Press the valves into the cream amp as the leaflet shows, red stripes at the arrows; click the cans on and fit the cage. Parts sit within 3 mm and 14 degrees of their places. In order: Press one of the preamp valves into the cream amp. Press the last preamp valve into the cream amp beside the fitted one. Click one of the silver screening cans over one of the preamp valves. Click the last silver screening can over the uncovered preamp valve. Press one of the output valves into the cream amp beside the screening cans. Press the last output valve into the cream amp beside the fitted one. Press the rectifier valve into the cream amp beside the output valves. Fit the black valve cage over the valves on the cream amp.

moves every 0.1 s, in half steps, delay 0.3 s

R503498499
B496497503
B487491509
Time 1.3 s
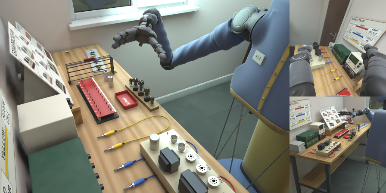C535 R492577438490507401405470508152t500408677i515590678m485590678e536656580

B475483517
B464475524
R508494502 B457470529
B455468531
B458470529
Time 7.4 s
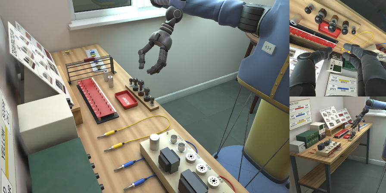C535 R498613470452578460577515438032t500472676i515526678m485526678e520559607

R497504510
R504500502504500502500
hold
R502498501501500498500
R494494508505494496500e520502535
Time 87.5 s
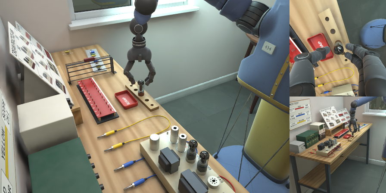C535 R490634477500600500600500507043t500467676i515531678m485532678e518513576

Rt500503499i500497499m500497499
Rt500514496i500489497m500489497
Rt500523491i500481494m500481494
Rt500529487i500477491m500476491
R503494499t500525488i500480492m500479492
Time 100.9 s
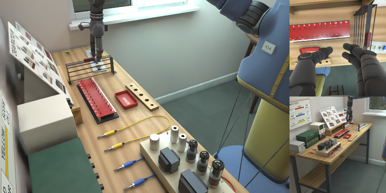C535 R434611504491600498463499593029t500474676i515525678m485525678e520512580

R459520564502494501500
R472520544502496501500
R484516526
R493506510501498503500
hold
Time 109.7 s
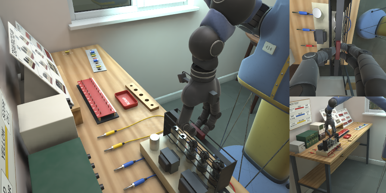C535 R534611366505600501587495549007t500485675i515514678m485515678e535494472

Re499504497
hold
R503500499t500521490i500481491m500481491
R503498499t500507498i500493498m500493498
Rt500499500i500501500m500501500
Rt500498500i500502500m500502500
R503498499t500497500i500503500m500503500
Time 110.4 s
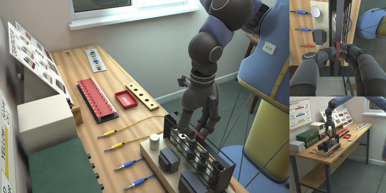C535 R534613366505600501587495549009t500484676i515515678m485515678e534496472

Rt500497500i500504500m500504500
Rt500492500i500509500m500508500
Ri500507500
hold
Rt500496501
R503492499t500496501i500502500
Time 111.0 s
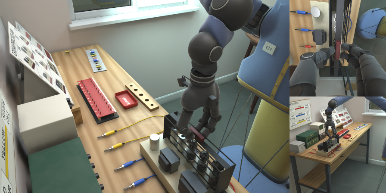C535 R534613366505600501587495549021t500478676i515522678m485521678e534496472

R502476501497500501500t500495502
R509460509493500505500t500489501i500508500m500507500
R521448529484502509500t500485500i500515500m500515500
R532444547476500515500i500514500m500515500
R534448555470500518500i500510500e481466617
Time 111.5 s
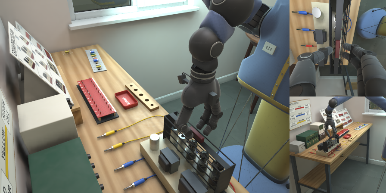C535 R534610366504600500587497549031t500472677i515525678m485525678e534495473

R536458556469500520500
R537466554469500520500
R540472553467500519500
R541474558470500518500
R539474559474498515500e498488588
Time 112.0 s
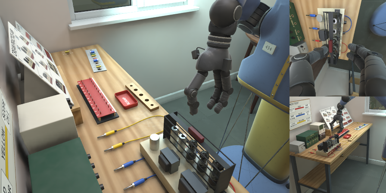C535 R542597379487596475586523546060t500458676i515540678m485540678e531485500

R533480549481498510500e503490567
R525488534490500506500e500498543
R511494513496500503500e499504520
R504498500
hold
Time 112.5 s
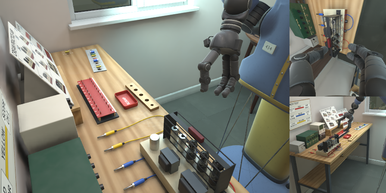C535 R551591393474584453581546538060t500458676i515540678m485541678e530481524

hold
hold
hold
hold
hold
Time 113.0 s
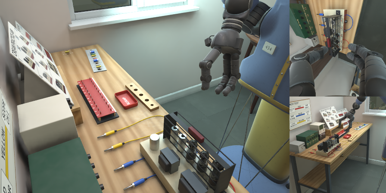C535 R552591394474584452580546537060t500458676i515540678m485541678e531481526

hold
hold
hold
hold
R503498499
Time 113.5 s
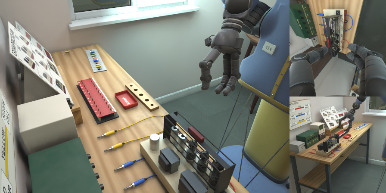C535 R552591394474584452580546537060t500458676i515540678m485541678e531481526

done
